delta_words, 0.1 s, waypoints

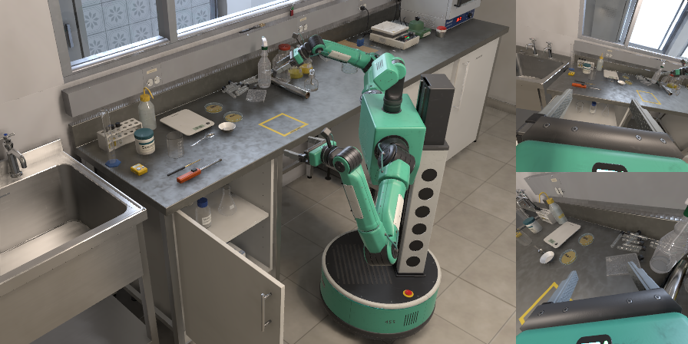R 103 1068 2623, -84 54 1, 4 5 100, 95. L 139 974 1687, -68 17 71, 72 -4 69, 110. Camera 2155, 0 54 84, 100 0 0

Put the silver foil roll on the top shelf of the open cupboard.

R right 5 down 43 away 48 tipnear 1 cw 18 tipright 5 close 6 L right 0
